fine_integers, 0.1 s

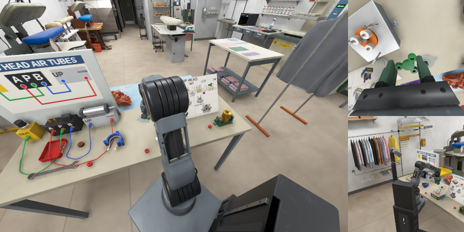R 443 -181 152, 1 0 -100, 70 72 1, 47. Base. Head -48 45. Camera -6 106 665, 47 -52 -71, -74 -67 0
44270,-18145,15219,11803,28973,106,4745,0,0,0,-8388,7896

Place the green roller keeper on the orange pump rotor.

38953,-20050,15180,13948,28143,20,3664,-1,-1,3,-8368,7897
